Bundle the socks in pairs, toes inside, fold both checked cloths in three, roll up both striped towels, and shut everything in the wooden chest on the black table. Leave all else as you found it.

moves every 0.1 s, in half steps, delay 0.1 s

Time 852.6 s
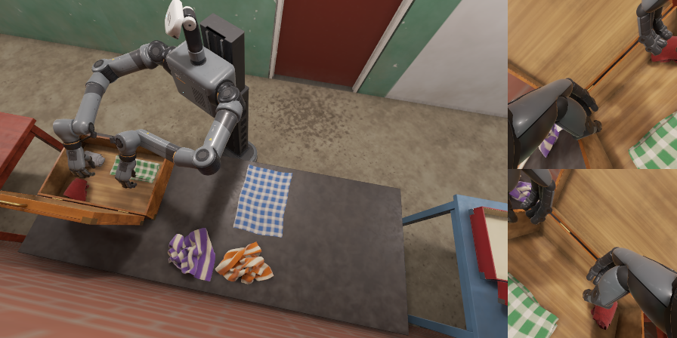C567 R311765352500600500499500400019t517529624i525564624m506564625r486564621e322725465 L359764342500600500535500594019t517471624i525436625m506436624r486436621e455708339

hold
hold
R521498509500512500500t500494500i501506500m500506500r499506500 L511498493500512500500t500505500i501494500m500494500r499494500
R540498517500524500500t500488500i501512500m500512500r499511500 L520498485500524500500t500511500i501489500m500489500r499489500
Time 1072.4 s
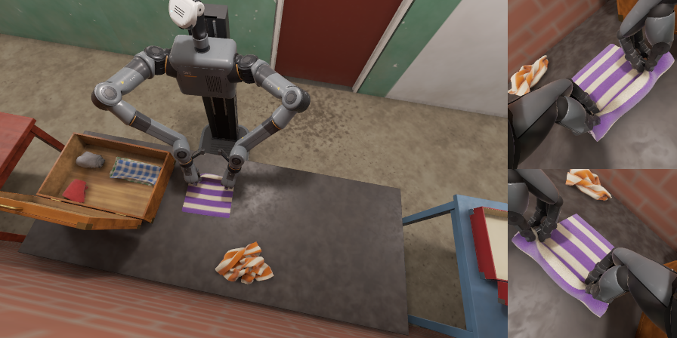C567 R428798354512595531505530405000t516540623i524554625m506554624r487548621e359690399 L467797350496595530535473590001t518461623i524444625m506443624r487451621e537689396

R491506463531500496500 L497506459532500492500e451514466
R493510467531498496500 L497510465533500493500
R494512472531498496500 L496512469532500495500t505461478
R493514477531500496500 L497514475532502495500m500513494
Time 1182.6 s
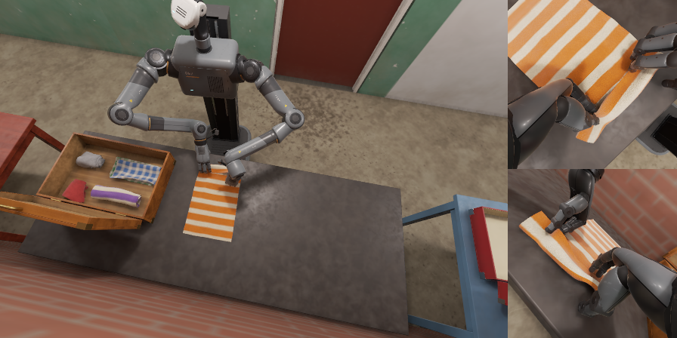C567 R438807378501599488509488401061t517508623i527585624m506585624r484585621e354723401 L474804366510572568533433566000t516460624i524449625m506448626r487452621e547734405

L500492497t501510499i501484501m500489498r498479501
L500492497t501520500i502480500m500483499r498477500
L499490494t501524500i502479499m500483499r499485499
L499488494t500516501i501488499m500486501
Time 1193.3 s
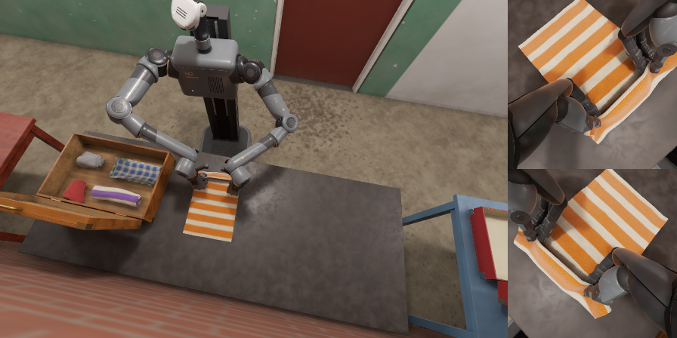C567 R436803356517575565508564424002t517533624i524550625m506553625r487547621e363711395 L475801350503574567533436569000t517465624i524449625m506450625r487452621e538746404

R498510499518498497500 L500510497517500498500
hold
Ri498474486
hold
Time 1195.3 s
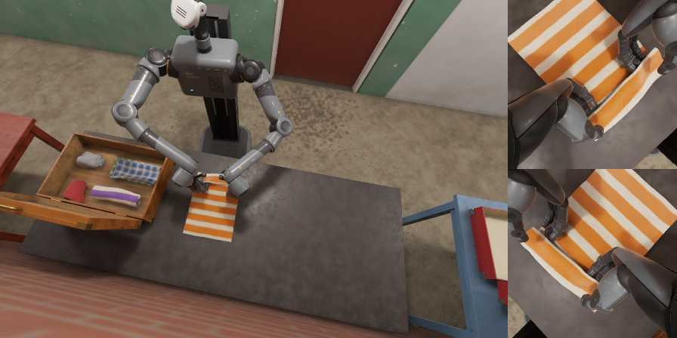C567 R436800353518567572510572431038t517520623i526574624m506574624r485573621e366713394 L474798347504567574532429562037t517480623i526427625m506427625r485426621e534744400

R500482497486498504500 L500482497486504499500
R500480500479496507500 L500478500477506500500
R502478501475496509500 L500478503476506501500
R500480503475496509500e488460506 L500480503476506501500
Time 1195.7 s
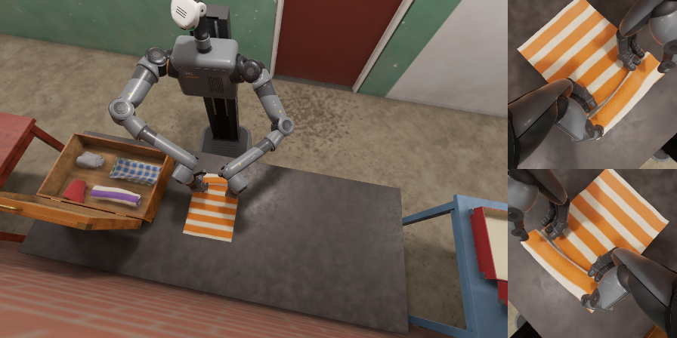C567 R436796352514575565509564424037t517520624i526573624m506573624r485574621e363707395 L474795346507575566533436569036t517480624i526427624m506427625r485426621e538743402

R502480501477496507500 L499482502476506501500
R502482504475496509500 L499484504473504502500
R502486517472498506500 L503486515472502503500
R502488527471500505500 L506488525471500505500
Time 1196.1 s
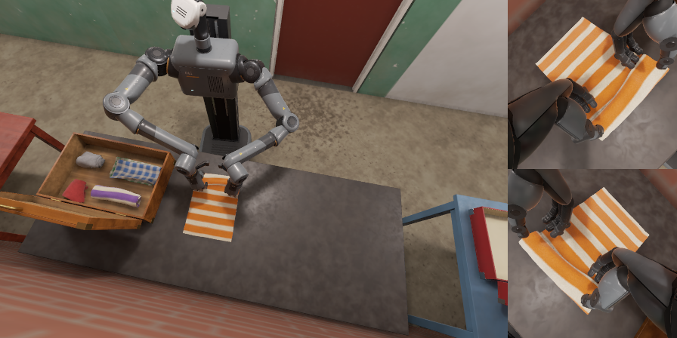C567 R436793352507587550508549413037t517520624i526573624m506573624r485574621e360700396 L474791346508587549537451579036t517480624i526427624m506427625r485426621e545743408

R503488528469500504500 L506490528469500506500
R503490528469500504500 L506492528471500505500
R503490528471500505500 L506492528471500505500
R503494528471500505500e493498505 L504494527471500505500
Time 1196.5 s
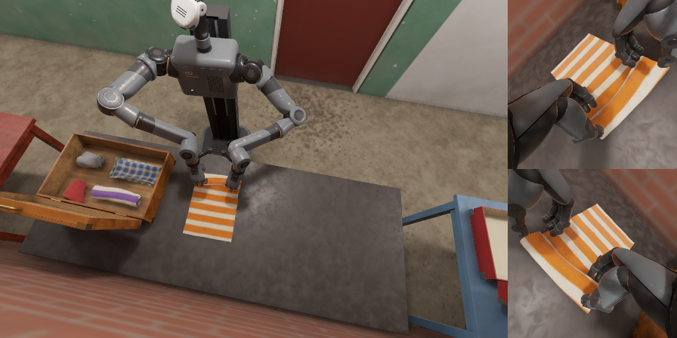C567 R436790358504596528507528404037t517520624i526573624m506573624r485574621e356698399 L476789352504596529538472588036t517480624i526427624m506427625r485426621e554743419

R504498527472500503500 L504498527473500504500e534494547
R504500527473500504500 L506502528473500504500
R502502527473500504500 L506504528473500504500
R502504527475500503500 L504504527476500504500
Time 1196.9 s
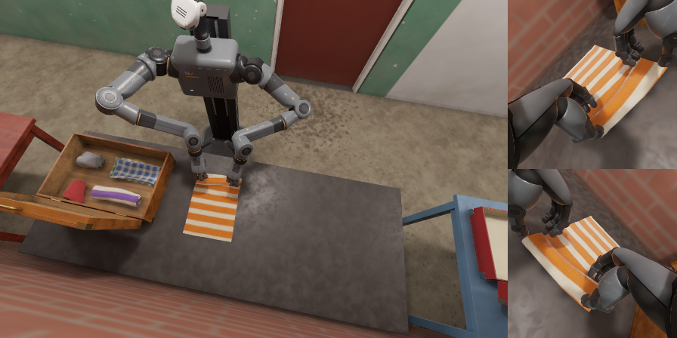C567 R437790363501600508506508400037t517520624i526573624m506573624r485574621e355700399 L476789357501600508539492592036t517480624i526427624m506427625r485426621e560742430

R502506527475502503500 L504504527476500504500
R504504521479502504500 L504504521479500504500
R503502512490500503500 L503504512489500501500
hold
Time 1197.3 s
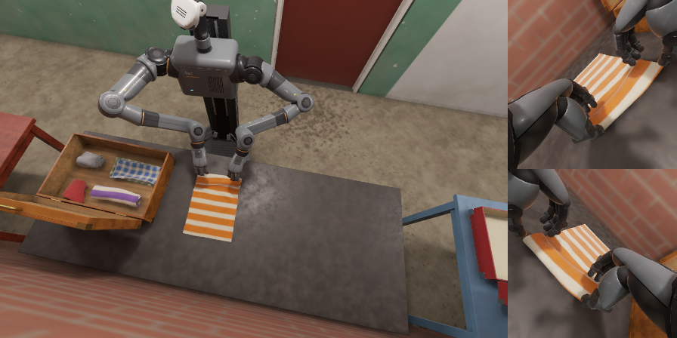C567 R438791367499600491505491401037t517520624i526573624m506573624r485574621e356704398 L477790361498600492538508592036t517480624i526427624m506427625r485426621e563743439

hold
hold
R500500500
L500498500
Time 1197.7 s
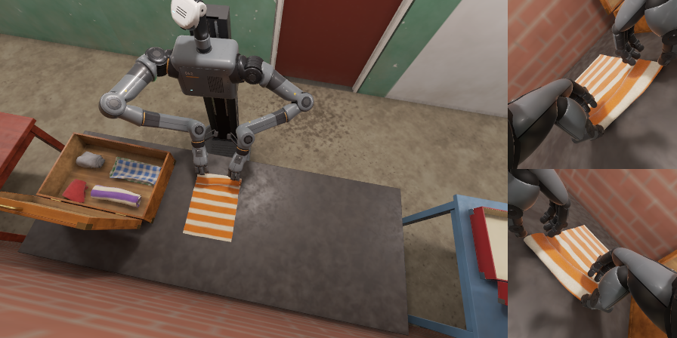C567 R438791367499600492506492401037t517520624i526573624m506573624r485574621e356704398 L477790361499600491539508592036t517480624i526427624m506427625r485426621e563743439

L502498501
hold
hold
hold
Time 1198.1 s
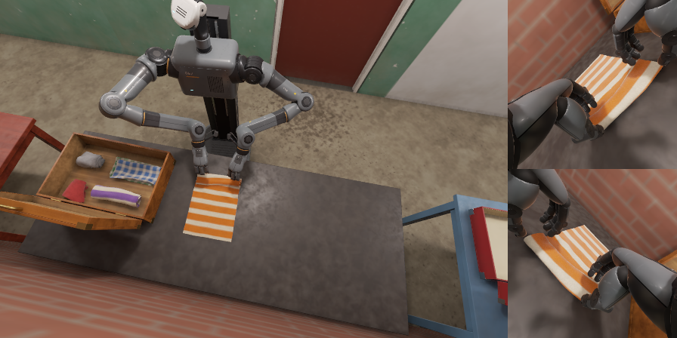C567 R438791367499600492506492401037t517520624i526573624m506573624r485574621e356704398 L477790361499600491539508592036t517480624i526427624m506427625r485426621e563743439

R501512498494500498500t500501500i500501500r500499500 L498512499495500503500t500498500r500501500
R500526497487500497500t500506499i500498500m500499500 L498524496491500505500t500494499i500502500m500502500
R500532497486500499500t500501500i500499500e508530496 L500532497488498506500t500498500i500501500m500501500e494512513
R501530496487500497500t500504499i500498500e511526496 L500530497487498507500t500501500r500501500e494524531
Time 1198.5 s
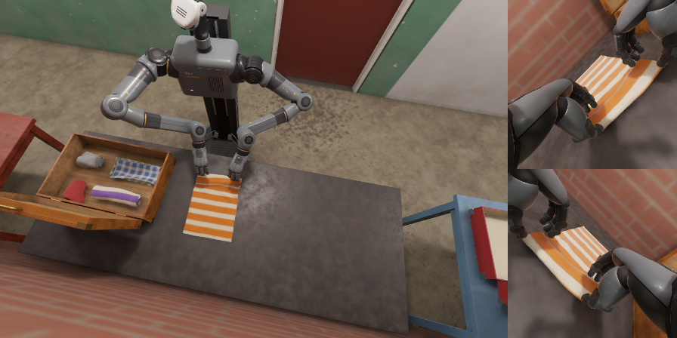C567 R438795367500599485506485401033t517523623i526572624m506572624r485573621e357709398 L477794360496599486538515591031t517476623i526428624m506428625r485427621e563745442

R499532494487500497500t500498500 L500530497488500508500
R500530497487500497500 L498528496488500508500
R500518500491500498500i500500501 L500518497
hold
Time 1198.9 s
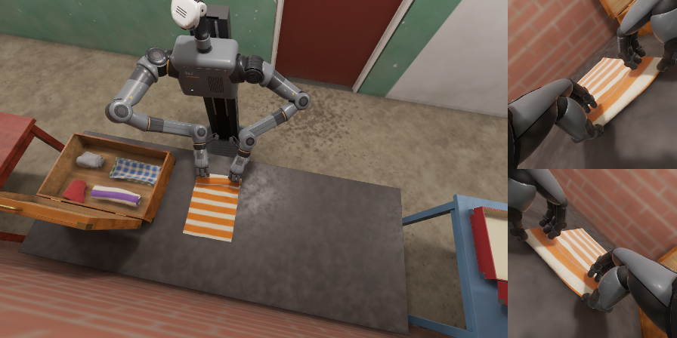C567 R438801366501597476505476403034t517522623i526572624m506572624r485573621e358714397 L477799359491597478536524590034t517478623i526428624m506428625r485428621e561751448

L500500500
R500500500
hold
hold
R498500499
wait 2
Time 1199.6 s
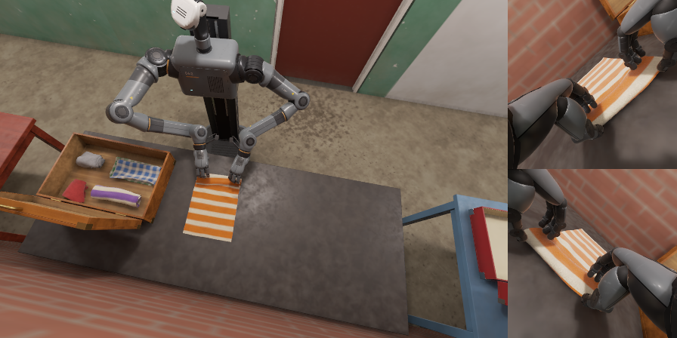C567 R438801365502597476506476403034t517522623i526572625m506572624r485573621e358714398 L477799359491597478536524590034t517478623i526428624m506428625r485428621e561751448

R500500500
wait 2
R500506500 L500506500
R500514500 L500514500
R500518500 L500518500
R500516500 L500516500
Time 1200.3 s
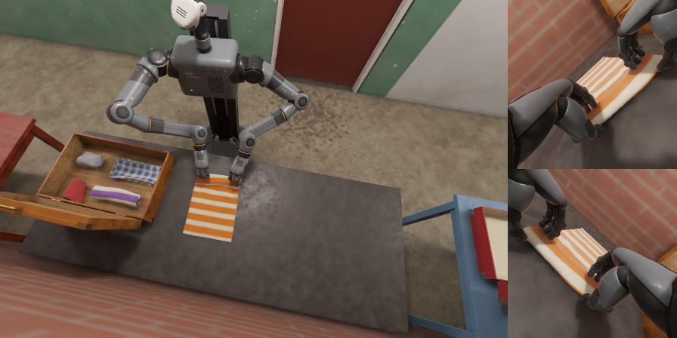C567 R438803365502597476506476403034t517522623i526572625m506572624r485573621e358716397 L477801359491597478536524590034t517478623i526428624m506428625r485428621e560752449

R500516500 L499516502
R500516500e507506498 L499516502
R500516500e507506498 L500516500
R500514500e506510499 L500516500
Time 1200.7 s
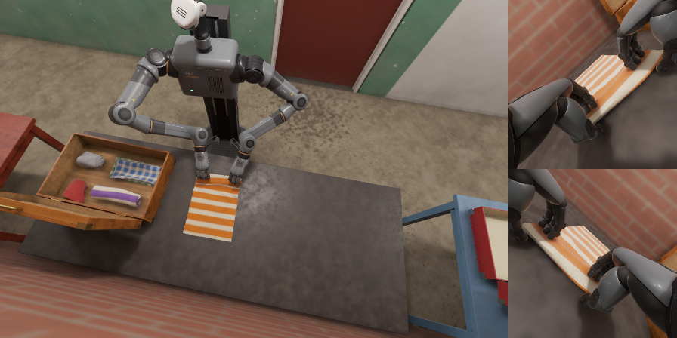C567 R438807365501597476506476403034t517522623i526572625m506572624r485573621e360718397 L477805359491597478536524590034t517478623i526428624m506428625r485428621e559754449

Re503506500
R498508499
Rt500498501 L501508498
Rt501498501i500500499
Rt501500501i500496499m500498500r500498500 Lt500499501i500502500m500503500r500503500
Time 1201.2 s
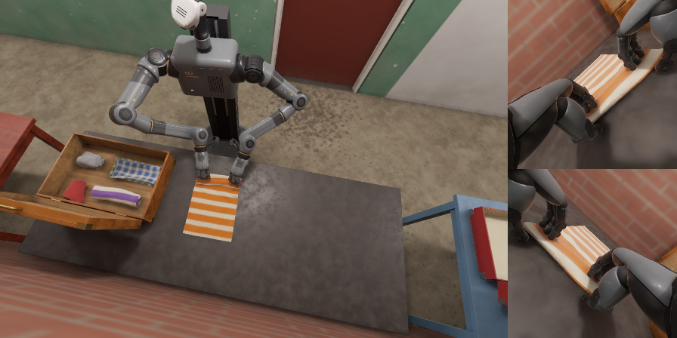C567 R438807366502597476506476403033t516523623i526572625m506572624r485573621e360718397 L477805360491597478537524590033t516477623i526428624m506428625r485428621e559754449

R498508496497500500500t500503501i499494500m500496501r500496500 L500508497496498502500t500497500i500504500m500505500r500505500
R499508494493500499500i500496500m500496500r500496500 L499508494493498502500m500505500
R499510492490502500500t500504500i500496500m500495500r500496500 L499510492492500504500t501495500i500504500m500505500r500505500
R499510489490502500500t501505500i500495500m500494500r500496500 L497510490492500504500i500504500m500505500r500505500
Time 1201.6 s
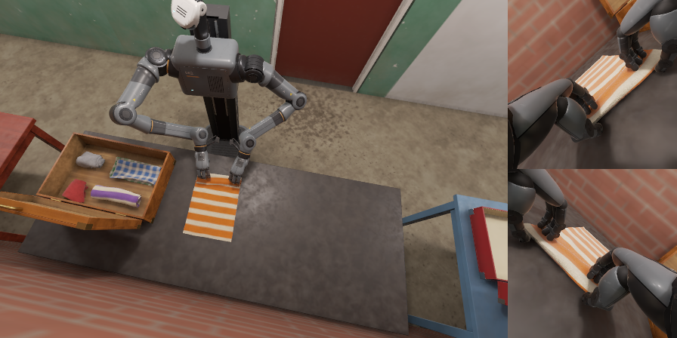C567 R438807365502596472506472404026t516525624i525567625m506568625r485568621e360719397 L476805359489596474536528589025t516474623i525432624m506433625r486433621e558756452

R497510490t501505500m500495500r500496500 L499510492493500502500t500497500i500504500m500505500r500505500
R497510490496500502500i500496500m500495500r500496500 L497508490t500498500i500504500m500505500r500505500
R499508489t500503500i500495500m500495500r500496500 L497508490t500497500i500504500m500505500r500505500
R499508489t500503500i500495500m500495500r500496500 L497508490i500504500m500505500r500505500
